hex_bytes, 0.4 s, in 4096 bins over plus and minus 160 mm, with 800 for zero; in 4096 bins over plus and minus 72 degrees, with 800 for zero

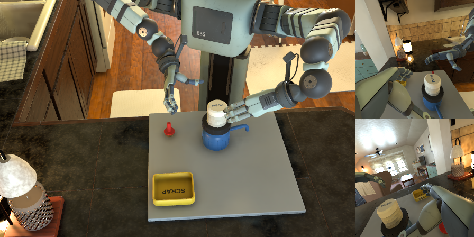R 19 732 848, 77 39 -50, -55 0 -84, 81, tips 13 -31 89, 18 110 90, 3 111 91, -11 111 88. L 157 687 755, -26 77 59, 91 -1 42, 81, tips 13 19 98, 17 -97 99, 3 -98 100, -10 -99 97. Base. Camera 1799, -2 69 72, 100 3 0

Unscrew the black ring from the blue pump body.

7D97DC87D8008008000008008008008008008008008008008008008007F461B92D7E486382F0007FF8177FB8067EA7FC8007F07FB800800800800800800
